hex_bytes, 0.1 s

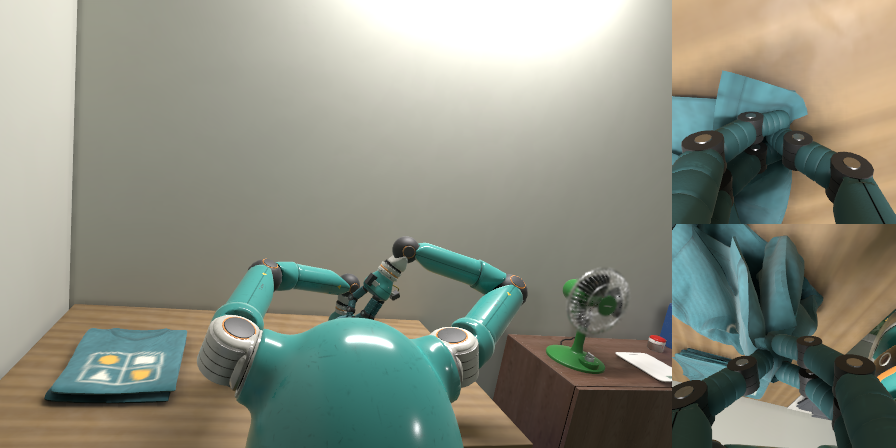R 108 450 1078, -49 87 -11, 49 17 -85, 0, tips 0 -15 144, 12 -1 145, -12 0 145. L 97 650 1253, 0 100 -1, 98 0 -17, 0, tips 0 -4 143, 12 -4 144, -12 -1 144. Base. Camera 669, 3 18 98, 99 -14 0

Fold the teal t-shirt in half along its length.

800800800800800800FFF8008008008008008008008008008088017D2800800800FFF800800800800800800800800800800800800
